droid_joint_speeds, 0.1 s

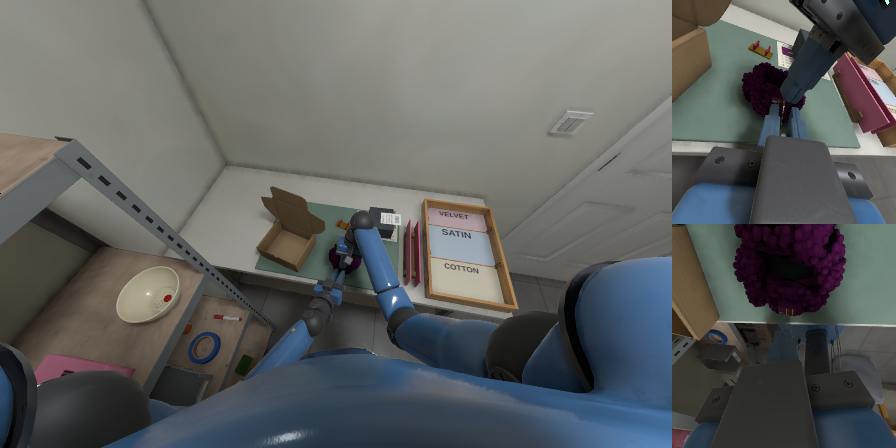R joints -10 11 90 18 -107 27, 463 -80 108, -16 27 -95, -23 -94 -23, 0. L joints -45 -15 91 -56 -16 72, 431 -61 89, 80 -47 -38, -43 -88 19, 16. Torso joints 740. Base. Head -7 55. Camera 102 -9 895, 57 -7 -82, -12 -99 0

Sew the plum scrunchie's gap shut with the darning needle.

[0.00, 0.01, -0.01, 0.00, 0.00, -0.01, 1.00, 0.00, 0.01, -0.01, 0.01, 0.00, -0.01, 1.00, 0.000, 0.000, 0.000, 0.00, 0.00, 0.00]
